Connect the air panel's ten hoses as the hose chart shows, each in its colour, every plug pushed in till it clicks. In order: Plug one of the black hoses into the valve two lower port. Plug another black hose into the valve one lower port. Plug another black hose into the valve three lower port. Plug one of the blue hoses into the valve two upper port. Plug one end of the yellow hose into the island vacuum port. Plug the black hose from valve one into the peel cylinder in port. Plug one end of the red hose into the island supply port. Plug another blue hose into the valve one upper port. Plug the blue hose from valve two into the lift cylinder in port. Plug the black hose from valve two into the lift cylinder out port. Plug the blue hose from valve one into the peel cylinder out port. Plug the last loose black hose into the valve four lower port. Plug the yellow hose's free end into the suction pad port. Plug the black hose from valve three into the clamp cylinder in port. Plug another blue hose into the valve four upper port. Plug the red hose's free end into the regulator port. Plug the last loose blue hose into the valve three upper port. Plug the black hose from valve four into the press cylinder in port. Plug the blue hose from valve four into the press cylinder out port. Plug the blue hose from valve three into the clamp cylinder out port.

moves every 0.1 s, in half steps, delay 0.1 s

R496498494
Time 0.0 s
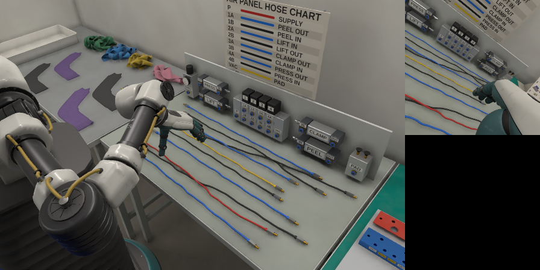C538 R475642423500600500581500559096t515488623i521606624m504606625r487607622l472604602e443600329

E491500
E471501
E451502
E446503
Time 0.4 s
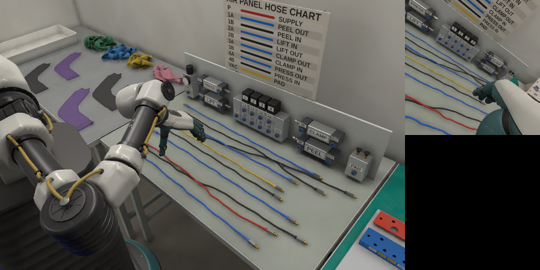C538 R476642423500600500581500559096t515488623i521606624m504606625r487607622l472604602e443600329

E461502
hold
hold
hold
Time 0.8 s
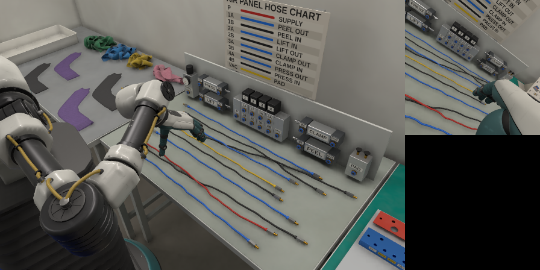C538 R476642423500600500581500559096t515488623i521606624m504606625r487607622l472604602e443600329

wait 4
Ri499500500m500491500r500498500
Ri497500500m500470494r500475500l501490505
Ri495500500m501447474r501445484l504460505
Ri495500500m502448453r502440459l507438484
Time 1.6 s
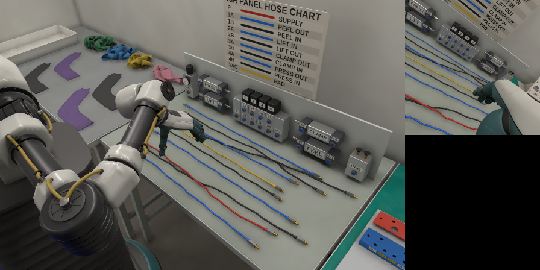C538 R475642423500600500581500559096t515488623i520606624m504595625r487601622l472603603e443600329

Rm502468456r503460446l506447457
Rr501486460l503474455
Rm501499492r501498482l500496472
Rm500500498r500500495l500500493
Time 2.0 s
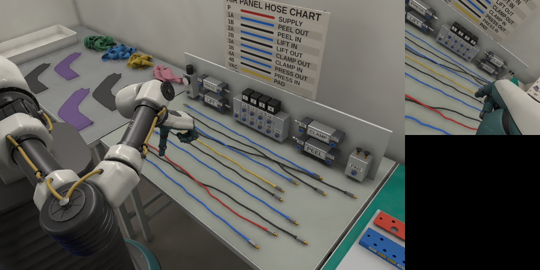C538 R475642423500600500581500559072t515488623i515605624m506544576r490540571l479538570e443600329

Rl501500498
Rl501500498
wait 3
R495496495t500510501i500484501
R495492495t500512501i500483498
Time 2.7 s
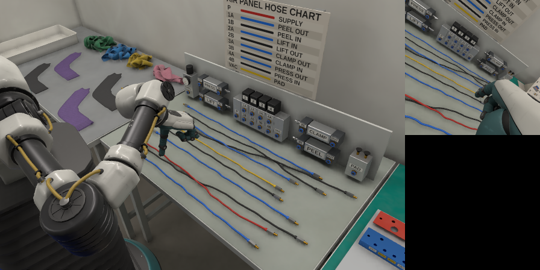C538 R476642423500600500581500559072t515488623i515605624m506544575r490540566l479539560e443600329

Rt500513501i500485496
R495496493t500510497i501486483
Rt500511491i501488485
Rt501513483i501490489
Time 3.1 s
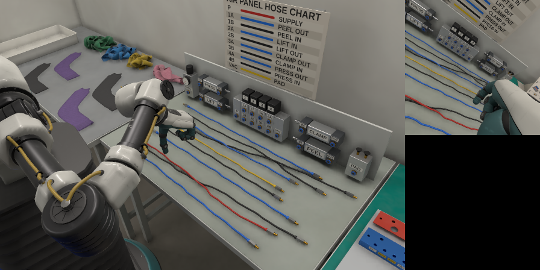C538 R475641423500600500581500559047t515502624i515584619m506544575r490540566l479539560e443601329

Rt501510485i501491497
Rt501511490i501494499
R495498495t500507498i500499500
R493498493t500507498i501493498m500500498r500500499l500501498
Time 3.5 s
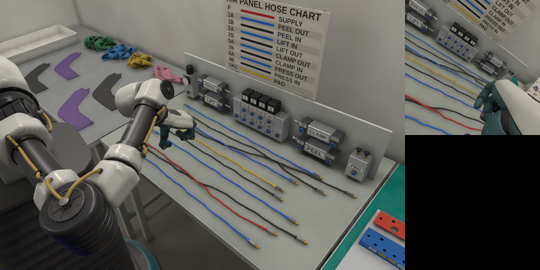C538 R475641423500600500581500559026t517517607i517571608m506544575r490540566l479539560e443600329

Rt500501499i500499500m500500499r500500501l500500499
R493498493t500502499m501500500r500500501
Rt500501500m500500501r500500501
Rt500503499i500497499r500500499
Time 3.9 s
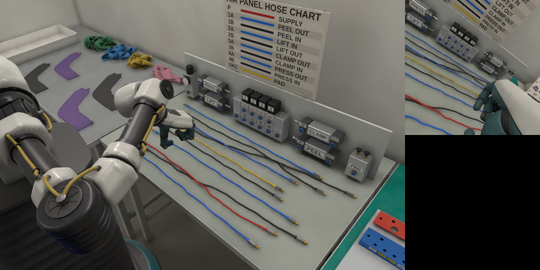C538 R475641423500600500581500559019t517522606i517569607m506544573r490540566l479539559e443598328

Rt501510497i502489496m500500497r500500497l500501498
Rt501501500i500501500m500500501r500501500l500501500 B500499502
Rt500499501m500500501r500500501l500500501 B499495508
B499489516
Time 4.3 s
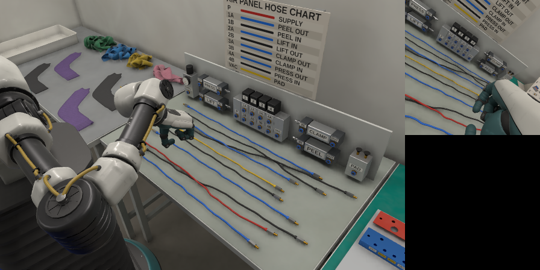C538 R475641423500600500581500559009t517529604i518563605m506544572r490540565l478539558e443598328

B498483525
B498477533
B497472540
B497468547
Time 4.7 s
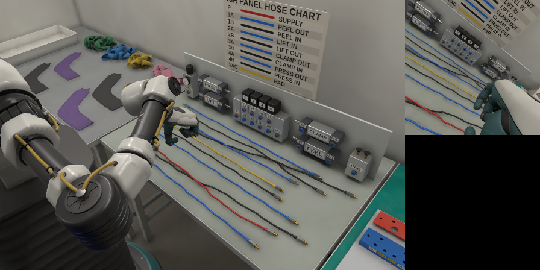C538 R478641425500600500577500564017t517525606i517570607m506544574r490540566l478539560e452597329

B497464554
B498460559
B497456564
B497455567
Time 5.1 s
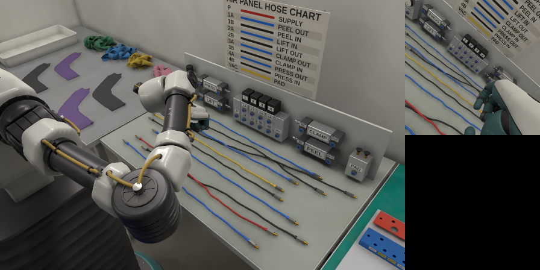C538 R485641431500600500566500575017t517525606i517570607m506544574r490540566l478539560e475598332

B497454569
B497452571
B497451571
B497453569
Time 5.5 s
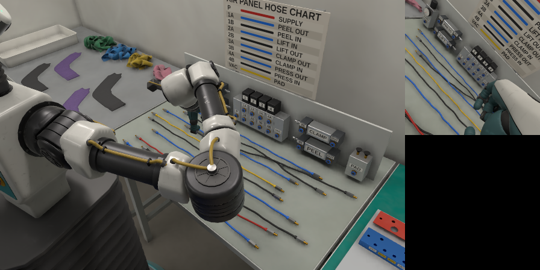C538 R492641440500600500549500587017t517525606i517570607m506544574r490540566l478539560e503598341

B496454568
R498498496 B496457565
B496459561
R497500511500500500500 B497463555
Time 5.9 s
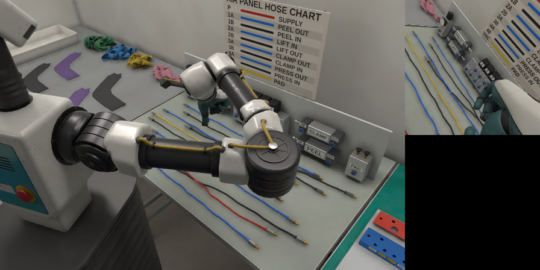C538 R498641449500600500530500595017t517525606i517570607m506544574r490540566l478539560e527600356

B498467548
R493498513 B498471542
B498477534
B498482527
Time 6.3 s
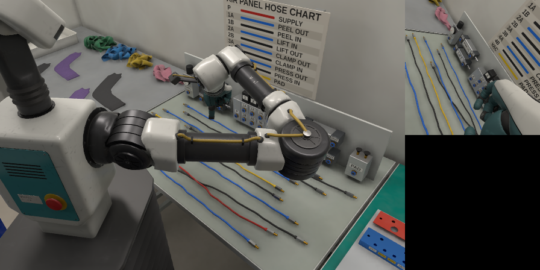C538 R501642458499600500516500599017t517525606i517570607m506544574r490540566l478539560e543605371

B498488518
B499494509
hold
hold
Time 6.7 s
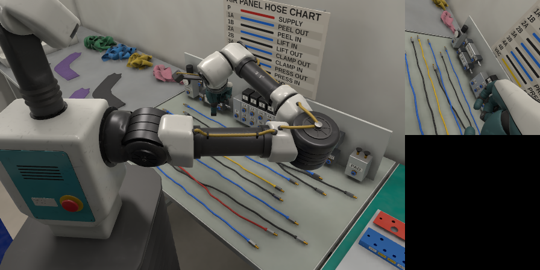C538 R501641461500600500510500599017t517525606i517570607m506544574r490540566l478539560e549606377

hold
hold
hold
hold
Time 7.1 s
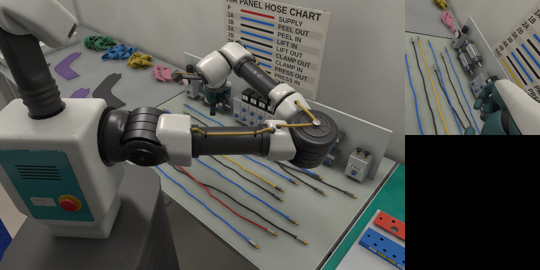C538 R501641462500600500510500599017t517525606i517570607m506544574r490540566l478539560e549605377

hold
hold
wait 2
R493498504501500502500
R489498505500502504500
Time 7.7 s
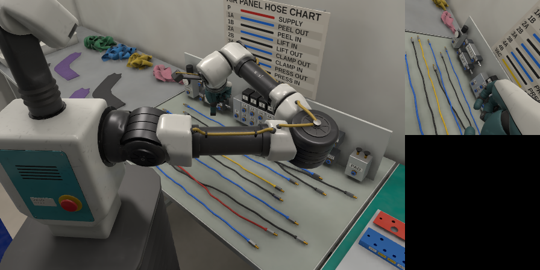C538 R501641462500600500510500599017t517525606i517570607m506544574r490540566l478539560e549605377

R484496505501504509500
R481496507501506513500
R476498507503508517500
R471496511504508521500
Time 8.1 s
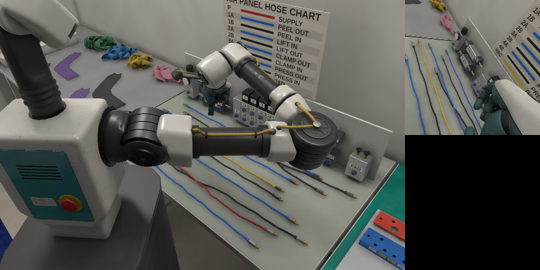C538 R499641462494600501513500599017t517525606i517570607m506544574r490540566l478539560e549606377

R467494511504510526500
R465494512503512531500
R461492512502514534500
R459488514501516537500
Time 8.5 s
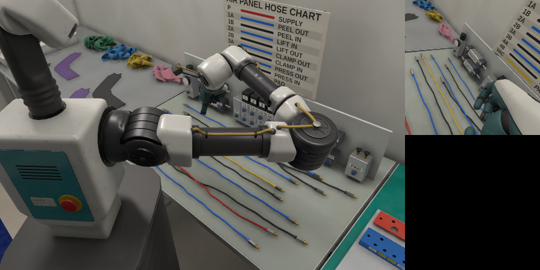C538 R493641464476597505520500598017t517525606i517570607m506544574r490540566l478539560e549606377

R456486516502518541500
R456484516501520544500
R454480517500522549500
R454476517499522555500
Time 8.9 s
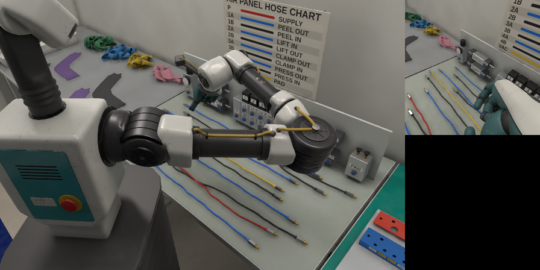C538 R484638467451586510531507595017t517525606i517570607m506544574r490540566l478539560e549609377

R455472518496524559500
R459468521493526561500
R463464523493526565500
R469460522491528569500
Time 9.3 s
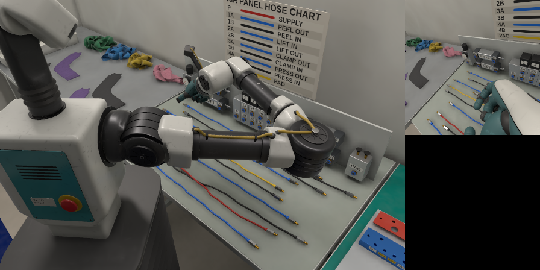C538 R475632470423561519541524588017t517525606i517570607m506544574r490540566l478539560e548612377

R474458523487530571500
R480454524485530575500
R491452527484530580500
R501454528482530582500
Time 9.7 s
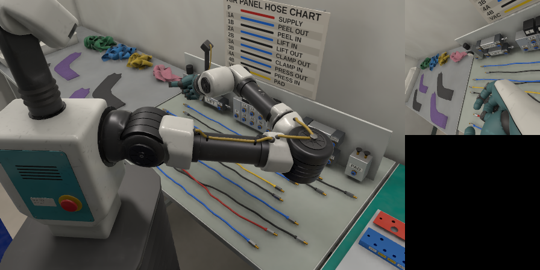C538 R469622475408519534538552577017t517525606i517570607m506544574r490540566l478539560e547615376

R510456527480530585500
R518458529479528588500
R529462529477528589500
R538466528477528592500
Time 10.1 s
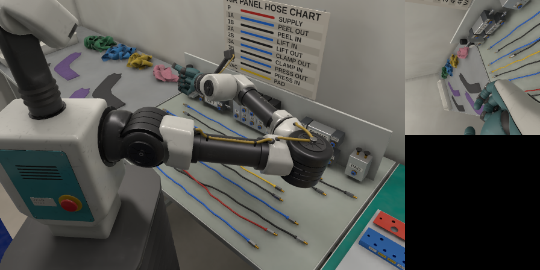C538 R472612481420472553513578561017t517525606i517570607m506544574r490540566l478539560e547617374

R547472527478528594500
R555480525479526595500
R563488522481526599500
R571498520481526599500e490528487
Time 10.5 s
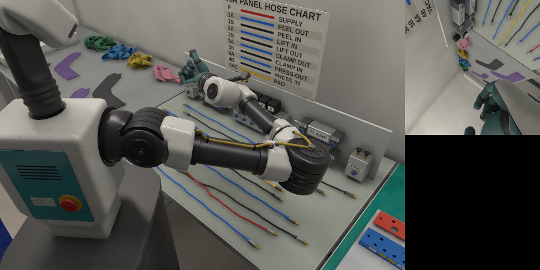C538 R485605487463441572469581550017t517525606i517570607m506544574r490540566l478539560e546620372

R577504518485526601500e490526487
R581510513489526601500e490526487
R586516510492526601500e488530488
R588524505496526601500e487530487
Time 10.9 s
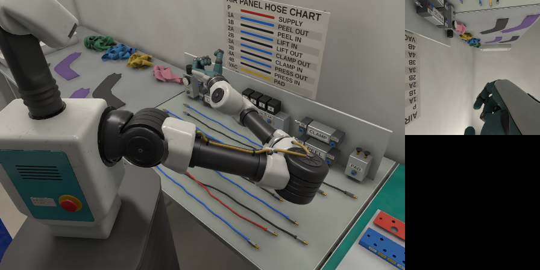C538 R504606491521445581429548551017t517525606i517570607m506544574r490540566l478539560e544625370

R592528500502528602500e488528488
R593534494506530602500e485528488
R595538491511530599500
R592540486518532597500
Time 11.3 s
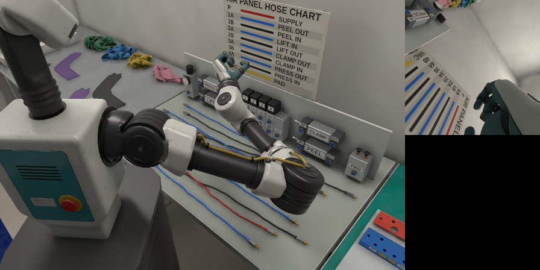C538 R526614490565478572425492565017t517525606i517570607m506544574r490540566l478539560e542630367

R593546480522536597500
R591550477525538595500
R586552473530540590500
R581554467534542585500
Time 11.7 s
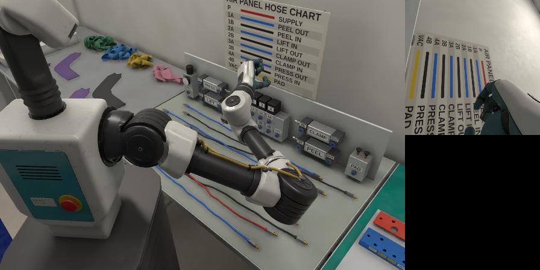C538 R546625486581522555466442574017t517525606i517570607m506544574r490540566l478539560e539636366

R574558464536544581500
R567560464537546576500
R557562463537546571500
R549564461536548567500
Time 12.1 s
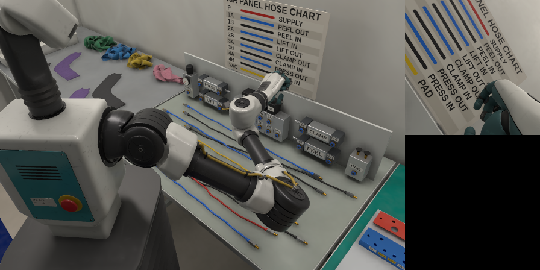C538 R562640478572557541528423557017t517525606i517570607m506544574r490540566l478539560e535643366

R540562461535548561500
R532564461533550557500
R524564462533548553500
R516562464529548548500
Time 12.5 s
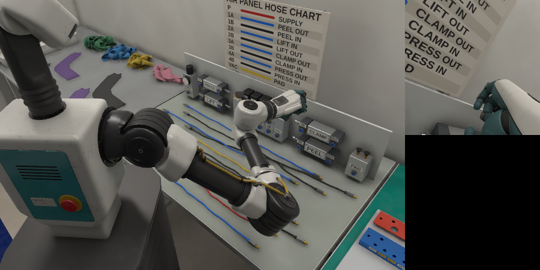C538 R570655470554576537575437521017t517525606i517570607m506544574r490540566l478539560e531649368

R508558464526546543500
R503556467523544537500
R497554469518542533500
R494548471516540530500
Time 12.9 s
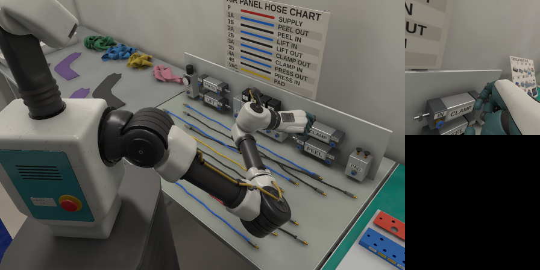C538 R573668462540583538591464483017t517525606i517570607m506544574r490540566l478539560e527654369

R490542473513538525500
R490540476511536521500
R487536480510532520500
R487530482509526518500
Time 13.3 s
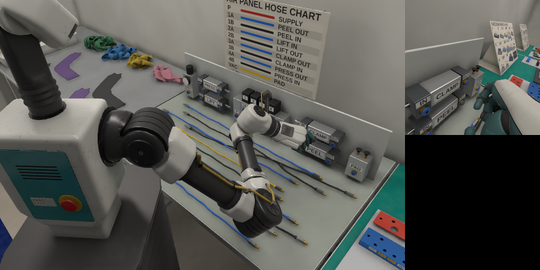C538 R571678456534587537588484455017t517525606i517570607m506544574r490540566l478539560e523658372

R487524482507522515500
R488520484503520512500
R488516488501516509500
R491510494501512506500
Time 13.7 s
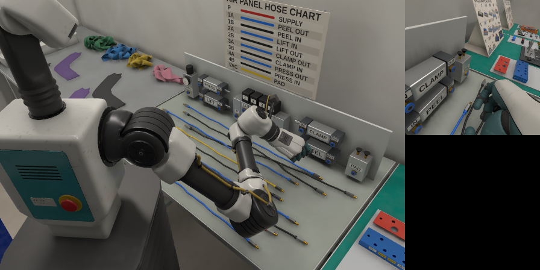C538 R569685453531588535580496440017t517525606i517570607m506544574r490540566l478539560e521660373

R492506495503510505500
hold
hold
hold
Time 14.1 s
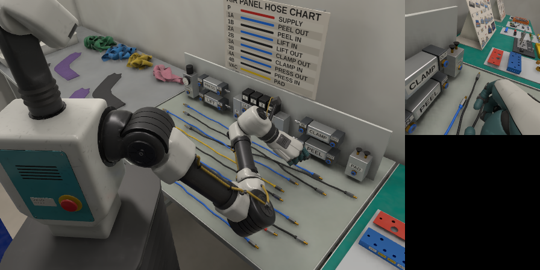C538 R567687452530589535575500434017t517525606i517570607m506544574r490540566l478539560e520661374

hold
hold
R498496504
hold
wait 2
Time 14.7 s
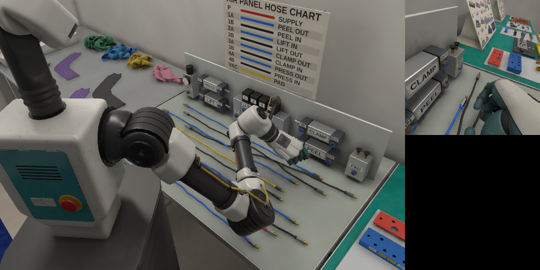C538 R567686452530589535576500434017t517525606i517570607m506544574r490540566l478539560e520661375

B502499503
B506496509
B508494513
B505496509
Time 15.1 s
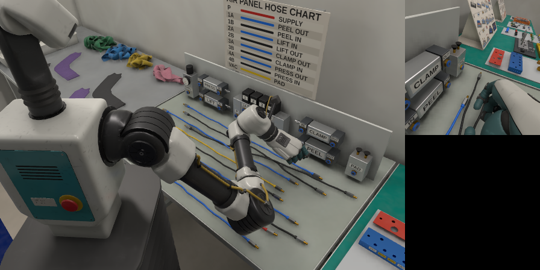C538 R567686454529589535576500435017t517525606i517570607m506544574r490540566l478539560e520661377

hold
hold
hold
hold
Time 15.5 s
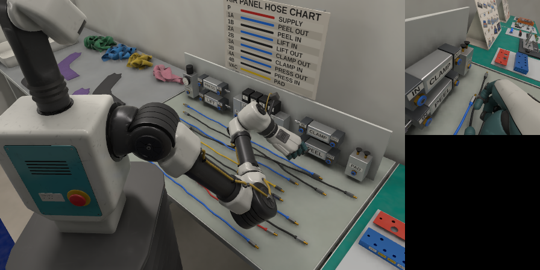C538 R567687459529589535577500437017t517525606i517570607m506544574r490540566l478539560e521661380

hold
hold
hold
hold
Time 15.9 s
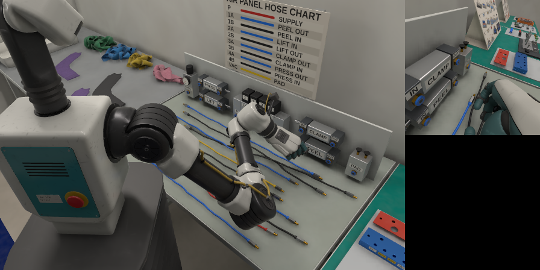C538 R567687458529589535577500437017t517525606i517570607m506544574r490540566l478539560e521661379

hold
R508500491498506501500
R521506481497514502500
R536510470494524506500
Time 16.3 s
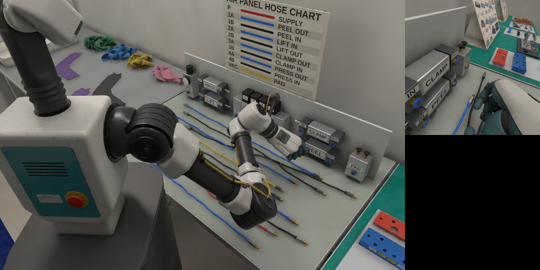C538 R568687457529589534575500434017t517525606i517570607m506544574r490540566l478539560e522661379

R544514461492530507500
R549514458492532507500
R548514456493532508500
R550512455493534508500
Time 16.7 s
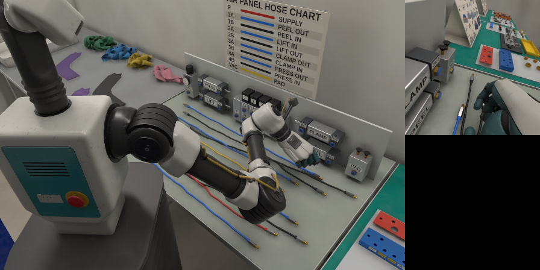C538 R578691449531592523560500420017t517525606i517570607m506544574r490540566l478539560e527656380

R551512457495534507500
R551514457496534509500
R550514455494532510500
R548512456494532510500
